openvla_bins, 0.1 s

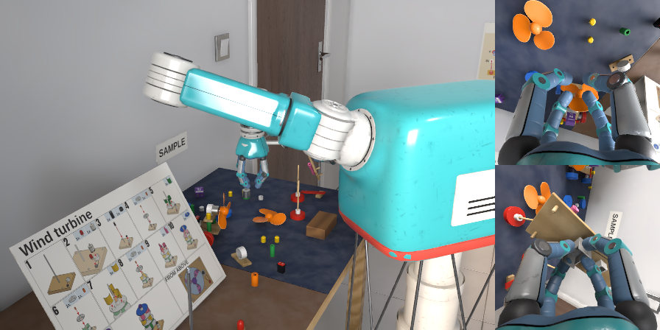R 188 -30 1415, -87 44 25, -28 -83 47, 15, tips 0 -13 122, 17 0 123, 0 14 122, -20 0 122. L 13 43 1321, 1 93 37, 73 25 -64, 23, tips 0 18 123, 18 0 123, 0 -18 123, -18 0 123. Base. Camera 689, -1 -93 -37

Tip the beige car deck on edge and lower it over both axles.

126 127 131 117 131 137 0 128 128 128 128 128 128 128 128 128 128 128 128 128 128 128 128 128 128 46 128 128 128 128 128 128 128 128 128 128 128 128 128 128 128
